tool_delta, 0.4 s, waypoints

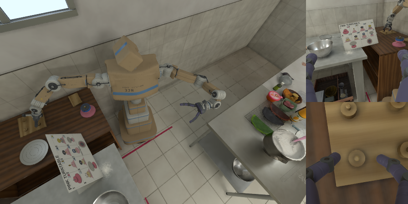R -928 1186 472, -46 87 -19, -35 2 94, 58, tips 0 -35 146, 0 40 147. L 305 867 451, -94 7 -34, -34 5 94, 126, tips 0 75 146, 0 -74 147. Base. Camera 1235, 6 85 52, 100 -7 0

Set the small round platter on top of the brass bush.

R523496452522520546493t500501500i500494500 L500500500 B500500500
